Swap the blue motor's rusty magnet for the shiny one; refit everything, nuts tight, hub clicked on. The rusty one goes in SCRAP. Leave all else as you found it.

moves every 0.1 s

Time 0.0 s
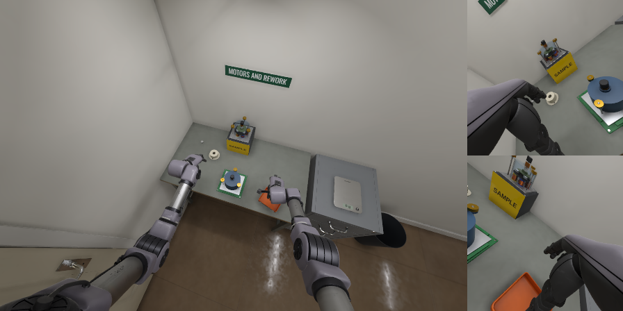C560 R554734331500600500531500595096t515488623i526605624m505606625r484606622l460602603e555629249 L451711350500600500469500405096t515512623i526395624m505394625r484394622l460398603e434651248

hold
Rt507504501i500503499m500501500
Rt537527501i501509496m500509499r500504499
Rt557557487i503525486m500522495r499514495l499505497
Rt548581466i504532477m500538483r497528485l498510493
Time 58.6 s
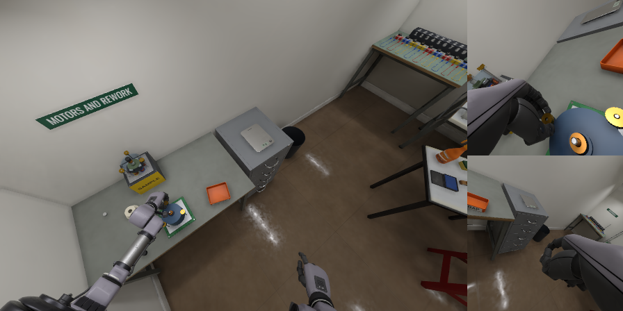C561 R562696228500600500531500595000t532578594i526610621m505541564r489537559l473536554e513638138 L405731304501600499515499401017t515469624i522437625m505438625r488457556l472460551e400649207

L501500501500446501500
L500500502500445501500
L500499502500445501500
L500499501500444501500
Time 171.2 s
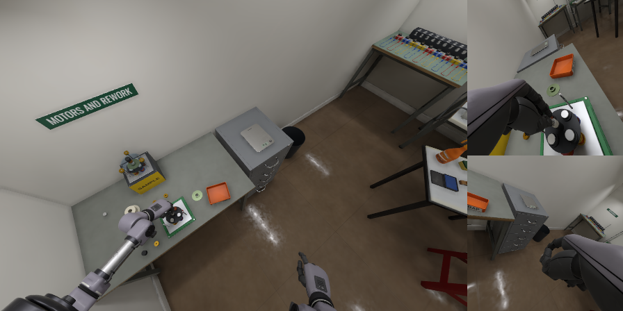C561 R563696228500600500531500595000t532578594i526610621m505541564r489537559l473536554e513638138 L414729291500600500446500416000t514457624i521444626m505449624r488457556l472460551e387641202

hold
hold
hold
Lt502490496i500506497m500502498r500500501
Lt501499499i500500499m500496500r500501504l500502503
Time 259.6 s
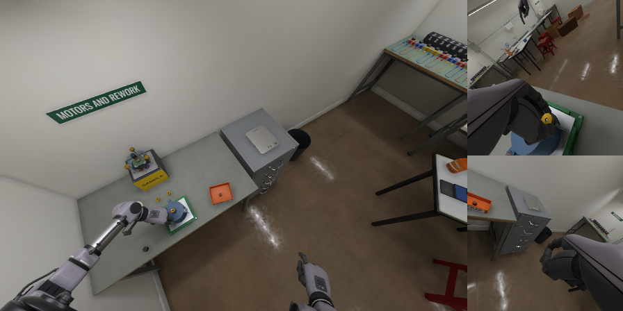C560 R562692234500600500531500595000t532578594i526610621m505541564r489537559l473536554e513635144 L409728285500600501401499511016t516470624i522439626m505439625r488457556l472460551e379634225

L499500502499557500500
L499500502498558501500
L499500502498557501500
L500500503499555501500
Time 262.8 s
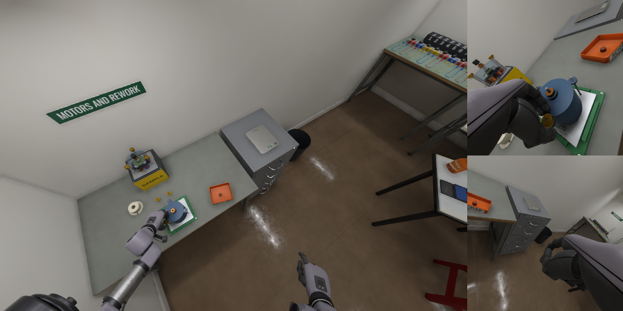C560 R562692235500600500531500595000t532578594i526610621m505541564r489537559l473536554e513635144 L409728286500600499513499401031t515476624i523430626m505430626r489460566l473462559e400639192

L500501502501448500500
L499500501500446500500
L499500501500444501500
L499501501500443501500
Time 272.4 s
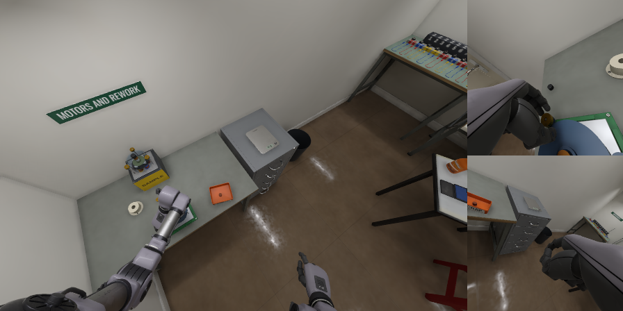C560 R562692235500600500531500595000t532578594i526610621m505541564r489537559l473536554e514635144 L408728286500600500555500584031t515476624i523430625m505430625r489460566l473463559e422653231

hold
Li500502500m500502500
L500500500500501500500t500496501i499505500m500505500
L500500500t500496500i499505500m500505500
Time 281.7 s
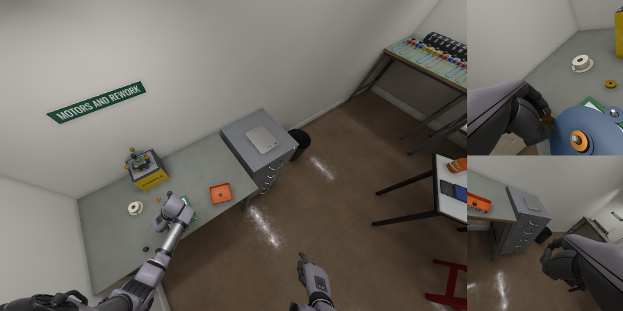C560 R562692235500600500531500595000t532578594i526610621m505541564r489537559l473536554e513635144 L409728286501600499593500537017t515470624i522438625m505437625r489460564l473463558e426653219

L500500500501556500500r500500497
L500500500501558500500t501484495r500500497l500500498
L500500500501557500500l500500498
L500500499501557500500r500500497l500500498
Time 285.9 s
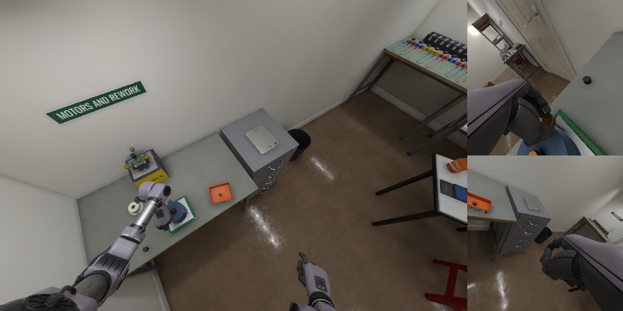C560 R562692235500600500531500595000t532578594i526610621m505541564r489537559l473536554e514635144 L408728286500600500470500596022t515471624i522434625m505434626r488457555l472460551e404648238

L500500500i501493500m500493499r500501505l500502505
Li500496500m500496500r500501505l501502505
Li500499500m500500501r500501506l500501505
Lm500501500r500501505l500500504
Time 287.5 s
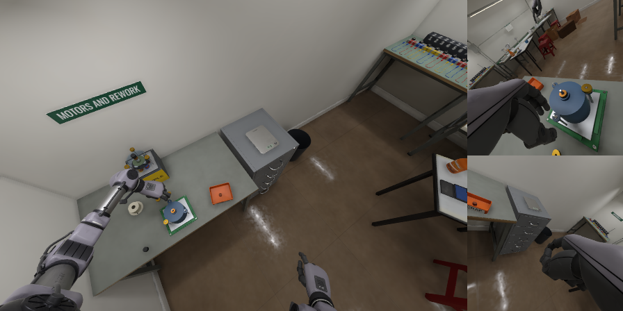C560 R562692235500600500531500595000t532578594i526610621m505541564r489537559l473536554e514635144 L401717314499600499400499506034t515477625i523429625m505429625r489460566l473462559e383633247

L490517536501447500500
L492527527501447500500
L495534520501449501500
L497538511501453501500
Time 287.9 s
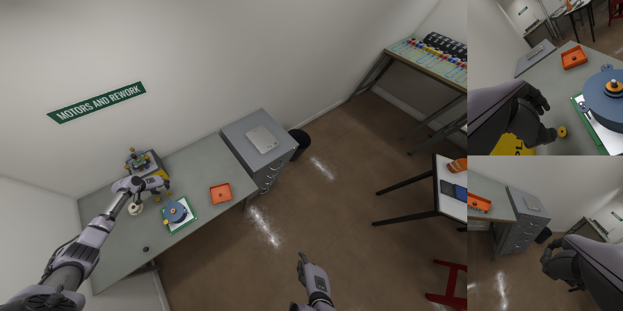C560 R562692235500600500531500595000t532578594i526610621m505541564r489537559l473536554e513635144 L397725328500600498423499436034t515477625i523429625m505429625r489460566l473462559e388638245

L499536505502460501500
L500528501502471501500
L501519500502481501500
L500510500501490501500
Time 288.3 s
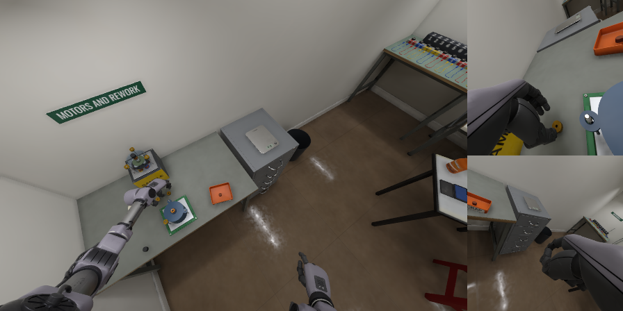C560 R562692235500600500531500595000t532578594i526610621m505541564r489537559l473536554e513635144 L397738330500600499466500406034t515477625i523429625m505429625r489460566l473462559e398644242

hold
hold
hold
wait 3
L499501500
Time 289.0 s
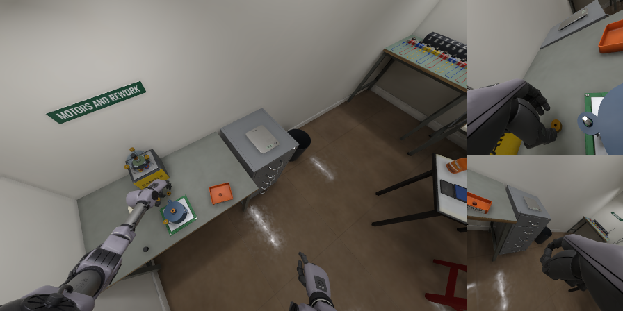C560 R562692235500600500531500595000t532578594i526610621m505541564r489537559l473536554e514635144 L397739330500600500469500405034t515477625i523429625m505429625r489460566l473462559e399645242

hold
L500501500
hold
hold
L500506501
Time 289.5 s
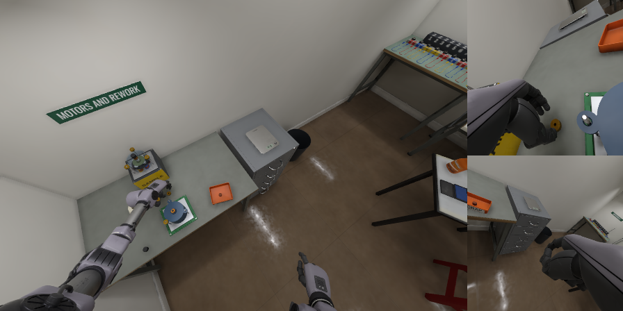C560 R562692235500600500531500595000t532578594i526610621m505541564r489537559l473536554e514635144 L397740330500600500469500405034t515477625i523429625m505429625r489460566l473462559e399645242

L500513502
L500519502
L499521501
L499518500
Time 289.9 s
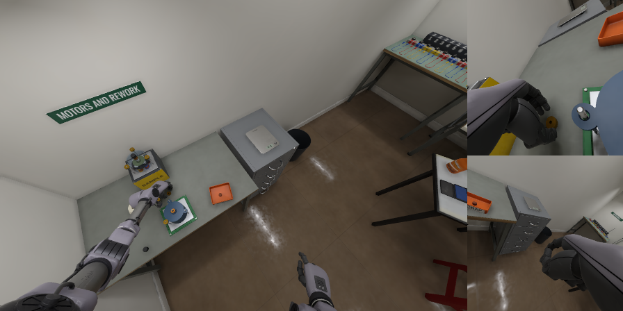C560 R562692235500600500531500595000t532578594i526610621m505541564r489537559l473536554e513635144 L397747330500600500469500405034t515477625i523429625m505429625r489460566l473462559e404645249

L500512500
L500506500
hold
L500500500
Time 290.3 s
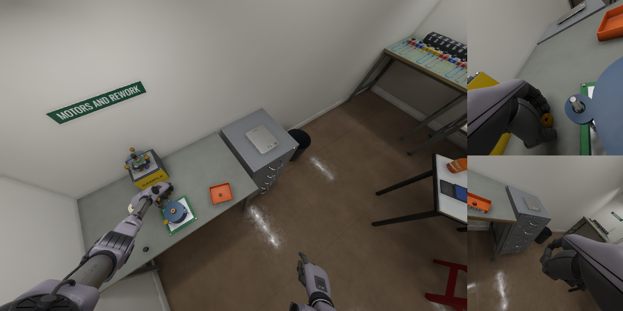C560 R562692235500600500531500595000t532578594i526610621m505541564r489537559l473536554e513635144 L397750330500600500469500405034t515477625i523429625m505429625r489460566l473462559e406644254

hold
Lt500497500i500501500m500502500
Lt500494500i500504500m500505500
Lm500505500
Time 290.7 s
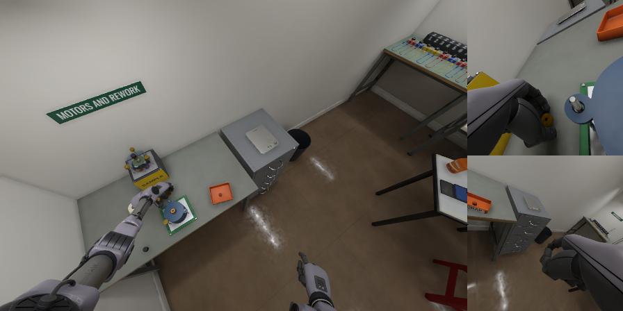C560 R562692235500600500531500595000t532578594i526610621m505541564r489537559l473536554e514635144 L397750330500600500469500405029t515475625i523430625m505431625r489460566l473462559e406644253

Lt500495500i500504500m500505500
Lt500495500i500504500m500505500
Lt500495500i500504500m500505500
Lt500500499i500504500m500500499
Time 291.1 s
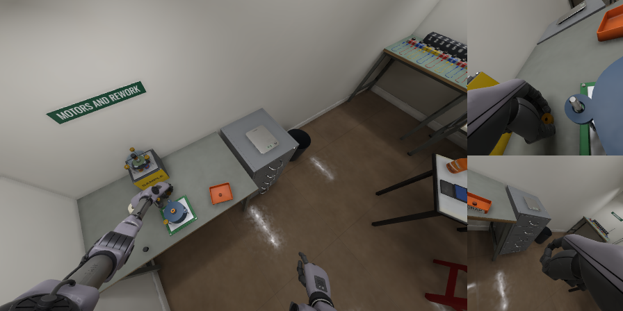C560 R562692235500600500531500595000t532578594i526610621m505541564r489537559l473536554e514635144 L397750330500600500469500405020t515470625i522435625m505436626r489460566l473462559e406644253

Li500502500m500500499
Lt500490497i500502499m500505498
Lt501482495i500505498m500509497r500500497l500500497
Lt501482495i500506498
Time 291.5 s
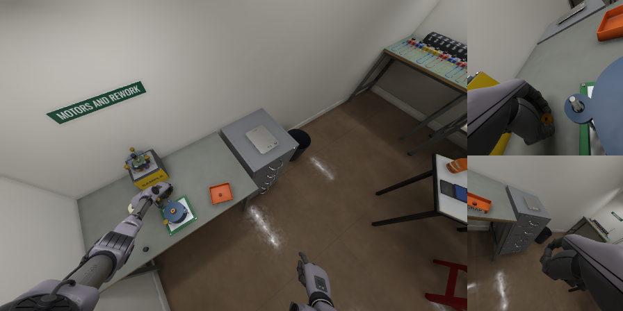C560 R562692235500600500531500595000t532578594i526610621m505541564r489537559l473536554e514635144 L397750330500600500469500405017t515469624i522436625m505436625r489460565l473462559e406644253

Lt501484496m500509497r500500497
Lt501485496i499507498r500500497l500500498
Ll500500498
L500498500r500500497l500500498
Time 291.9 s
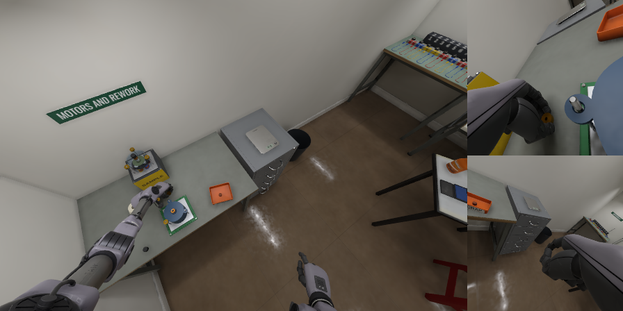C560 R562692235500600500531500595000t532578594i526610621m505541564r489537559l473536554e514635144 L397750330500600500469500405017t515468624i522436625m505436625r489460561l473462556e406644253

L500492500500498500500
L500486500500494500500r500499497l500499498
L500482499500487500500
L500479500500481500500t502483495i499508498m500510496r500499498l500499498
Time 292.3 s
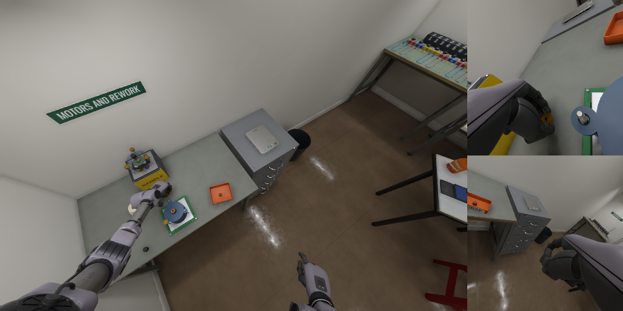C560 R562692235500600500531500595000t532578594i526610621m505541564r489537559l473536554e514635144 L397745330500600499477499403017t515468624i522436625m505436626r488459557l473461553e404646245

L501477500500477500500t502481494i499509498m500511496r500499499l500499498
L502476500500475500500t502479492i499510497m500512495r500499499
L503475499501471500500r500499499l500499499
L502473499501469500500
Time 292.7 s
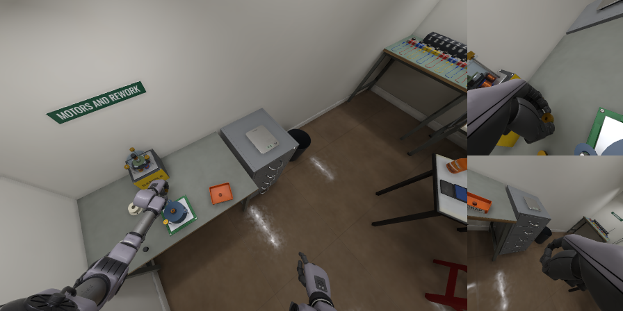C560 R562692235500600500531500595000t532578594i526610621m505541564r489537559l473536554e514635144 L397735330500600499512499401016t516467624i522436625m505436626r488458556l472460551e404648235

L504473497501466500500
L509471493500457500500
L516473487500451500500
L523478482500446500500
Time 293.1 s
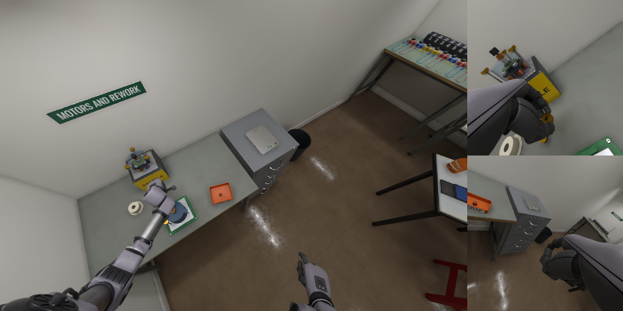C560 R562692235500600500531500595000t532578594i526610621m505541564r489537559l473536554e514635144 L401723327501600500565500424016t516467624i522436625m505436626r488457556l472460551e411651230

L528485477500446501500
L534492473499447500500
L538497468499446500500
L539501467498447500500
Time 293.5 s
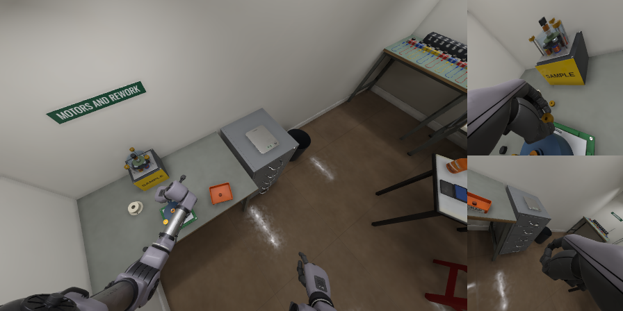C560 R562692235500600500531500595000t532578594i526610621m505541564r489537559l473536554e513635144 L414719316500600502600500490016t516467624i522436625m505436626r488457556l472460551e429654233

L539501468498448500500
L536501471499454500500
L531501475499461499500
L523501481498471499500
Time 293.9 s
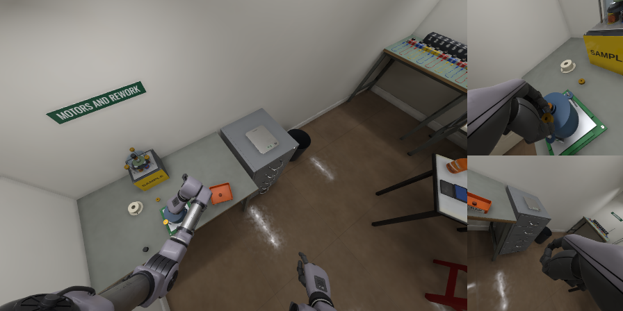C560 R562692234500600500531500595000t532578594i526610621m505541564r489537559l473536554e513635144 L428719304499600502584499554016t516467624i522436625m505436626r488457556l472460551e441653238

L514500489498482499500
L507501495t501481494
L502501498499498499500t500486496i499507498m500509497
hold
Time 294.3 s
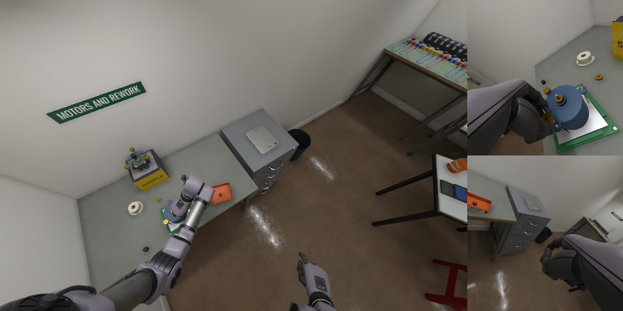C560 R562692235500600500531500595000t532578594i526610621m505541564r489537559l473536554e514635144 L431719301500600500575500567016t515468624i522437625m505437626r488457556l472460551e443653239

Lt501485496
hold
hold
hold
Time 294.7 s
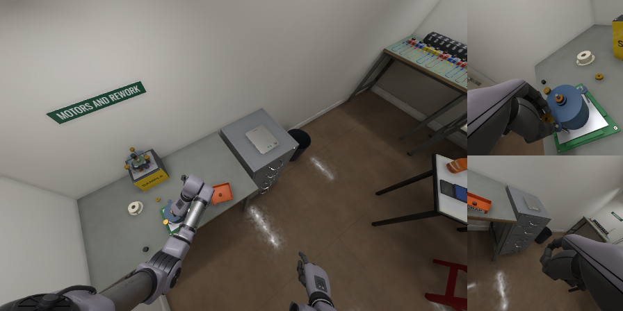C560 R562692235500600500531500595000t532578594i526610621m505541564r489537559l473536554e514635144 L431719301500600500575500567017t515468625i522437625m505436626r488457556l472460551e443653239

L501506501
L501512502
L501514501
L500511500
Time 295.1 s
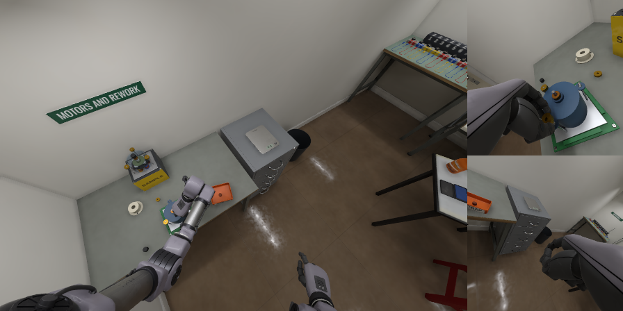C560 R562692235500600500531500595000t532578594i526610621m505541564r489537559l473536554e513635144 L432724301500600500575500567017t515468625i522437625m505436626r488457556l472460551e443652241

L500509500
L500507501
L500504500
hold
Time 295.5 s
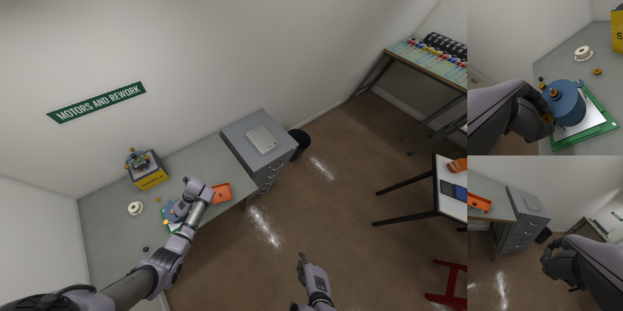C560 R562692235500600500531500595000t532578594i526610621m505541564r489537559l473536554e513635144 L432726301500600500575500566017t515468625i522437625m505436626r488457556l472460551e443652242

L500500500
hold
hold
hold
L500502500t502486496
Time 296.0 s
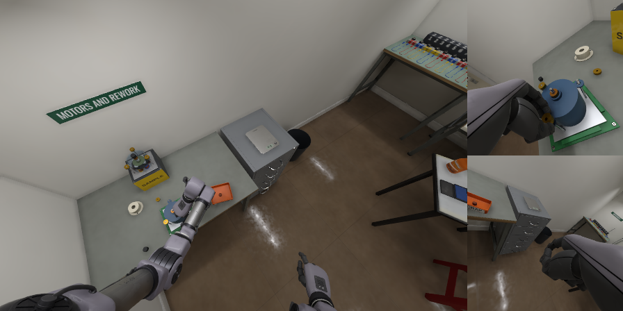C560 R562692235500600500531500595000t532578594i526610621m505541564r489537559l473536554e514635144 L432726301500600500575500566017t515468625i522437625m505436626r488457556l472460551e443652242

L499503500
L499503499t502487496i500506498m500508497
L499502500
L499501500500504500500
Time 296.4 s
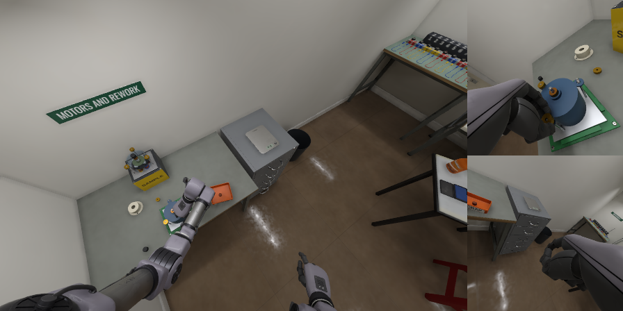C560 R562692235500600500531500595000t532578594i526610621m505541564r489537559l473536554e514635144 L432727301500600500575500567017t516469625i522437625m505437626r488457556l472460551e443652242

L500500500500511500500i500504499m500507497
L500500500500521500500t501485495i500505498
L500500501500531500500t501484495i500506498m500508497
L500501500501542500500
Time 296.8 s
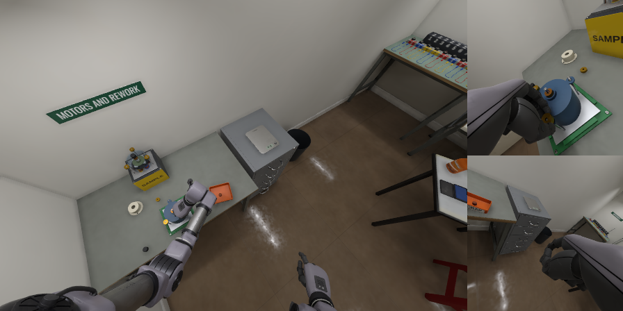C560 R562692235500600500531500595000t532578594i526610621m505541564r489537559l473536554e513635144 L432727301501600500587500549017t516469625i522437625m505437625r488457556l472460551e445653236

L500500500501551500500
L500500500501556501500t501486496m500507497
L499500500501556501500t501484495m500508497
L499500500501556500500t501482494i499507498m500509496
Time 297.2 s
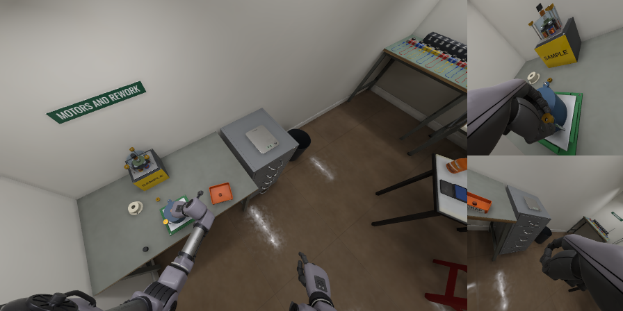C560 R562692234500600500531500595000t532578594i526610621m505541564r489537559l473536554e514635144 L432727301500600499595500469017t516469625i522437625m505437625r488457556l472460551e442653217

L499500500501556499500
L499500500501556499500m500508497
L500500500501555500500
L500500500501553500500
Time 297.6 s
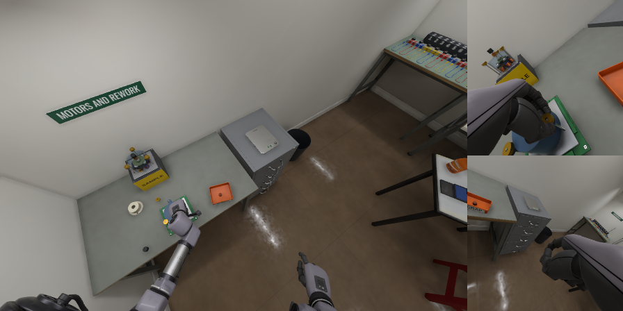C560 R562692234500600500531500595000t532578594i526610621m505541564r489537559l473536554e514635144 L432727301499600499545500410016t516469625i522437625m505438625r488457556l472460551e430651204

L499500501500551499500
L499500501500549499500
L499500501500548499500
L499500501500547499500
